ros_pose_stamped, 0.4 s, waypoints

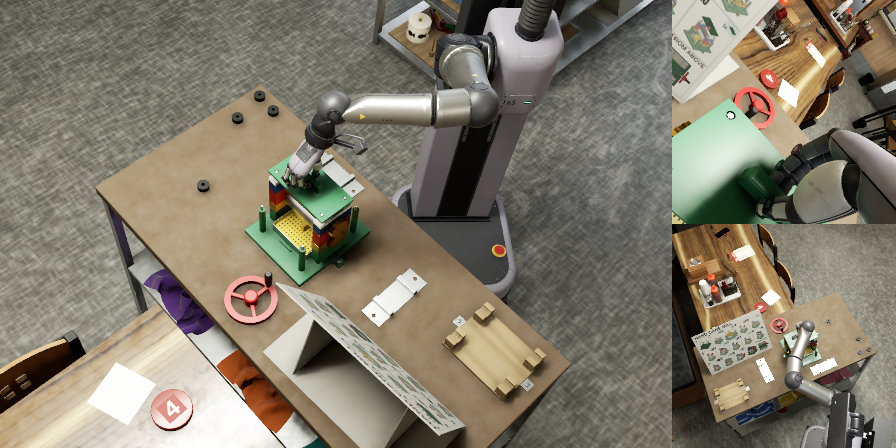R 378 -514 215, -11 13 -99, 59 -79 -17, 8, tips 10 23 106, 17 43 101, 5 45 100, -11 68 102. Base. Camera 1411 -588 1646, -54 7 -84, 5 100 6
pose: {position: {x: 0.3784, y: -0.5139, z: 0.2151}, orientation: {x: -0.946, y: -0.312, z: 0.031, w: 0.079}}
gripper: {position: 0.0079}
thumb: {thumb_x: 0.0099, thumb_y: 0.0232, thumb_z: 0.1062}
index: {index_x: 0.0173, index_y: 0.0430, index_z: 0.1011}
middle: {middle_x: 0.0047, middle_y: 0.0445, middle_z: 0.1001}
ring: {ring_x: -0.0106, ring_y: 0.0681, ring_z: 0.1021}
base: {forward: 0.0000, left: 0.0000, turn_left: 0.000}

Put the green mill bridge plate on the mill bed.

pose: {position: {x: 0.3788, y: -0.5140, z: 0.2053}, orientation: {x: -0.945, y: -0.315, z: 0.029, w: 0.080}}
gripper: {position: 0.0000}
thumb: {thumb_x: 0.0113, thumb_y: 0.0525, thumb_z: 0.0962}
index: {index_x: 0.0166, index_y: 0.0308, index_z: 0.0940}
middle: {middle_x: 0.0041, middle_y: 0.0325, middle_z: 0.0920}
ring: {ring_x: -0.0106, ring_y: 0.0683, ring_z: 0.1021}
base: {forward: -0.0001, left: -0.0002, turn_left: 0.000}
